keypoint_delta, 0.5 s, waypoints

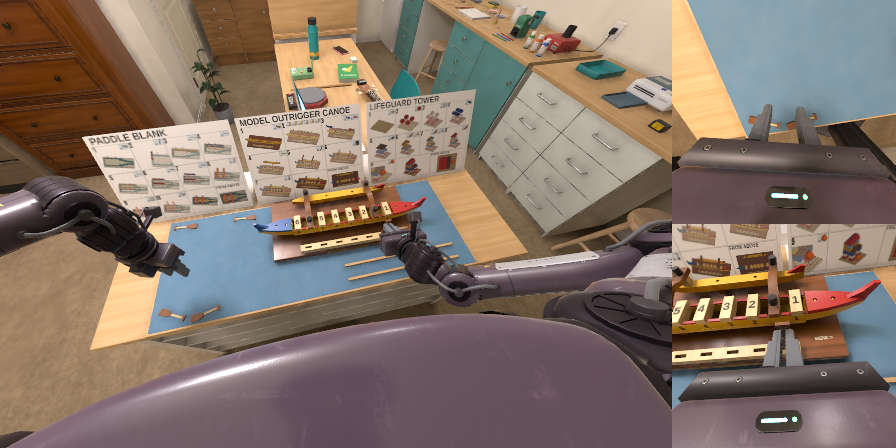R 160 574 360, -15 57 81, 98 0 19, 5. L -414 556 214, 0 100 0, 100 0 -7, 32. Base. Camera 684, 0 84 54, 100 0 0

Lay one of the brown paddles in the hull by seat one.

R501505500504501501495501499 L500500500 B500500500
